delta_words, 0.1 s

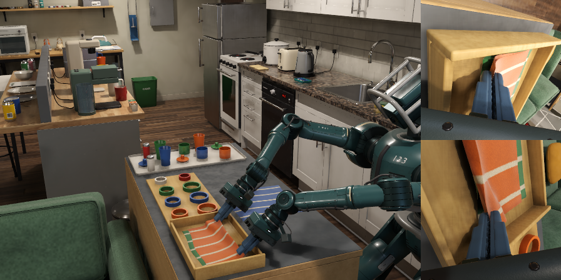R 12 768 1395, -65 70 -28, -67 -71 -23, 2. L 80 773 1198, -68 72 -13, -68 -69 -24, 2. Base. Camera 811, -1 32 95, 100 2 0

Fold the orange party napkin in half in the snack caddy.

R right 2 down 1 away 1 tipaway 1 close 1 L right 3 down 1 away 1 tipaway 0 close 1 B500500500
